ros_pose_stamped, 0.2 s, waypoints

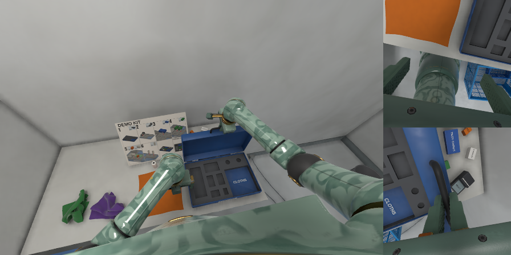R 522 -260 334, 32 -1 -95, 95 -1 32, 10. L 286 6 284, 0 0 -100, 0 -100 0, 110. Base. Head -12 52. Camera 86 -15 937, 61 -12 -78, -20 -98 0
right_pose: {position: {x: 0.5220, y: -0.2601, z: 0.3339}, orientation: {x: 0.701, y: 0.694, z: 0.114, w: 0.119}}
right_gripper: {position: 0.0098}
left_pose: {position: {x: 0.2859, y: 0.0065, z: 0.2839}, orientation: {x: 1.000, y: 0.000, z: -0.001, w: 0.000}}
left_gripper: {position: 0.1100}
base: {forward: 0.0000, left: 0.0000, turn_left: 0.000}
head: {pan: -0.201, tilt: 0.900}

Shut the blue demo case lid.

right_pose: {position: {x: 0.4919, y: -0.2602, z: 0.3348}, orientation: {x: 0.699, y: 0.693, z: 0.120, w: 0.128}}
right_gripper: {position: 0.0068}
left_pose: {position: {x: 0.2855, y: 0.0064, z: 0.2840}, orientation: {x: 1.000, y: 0.000, z: 0.000, w: 0.000}}
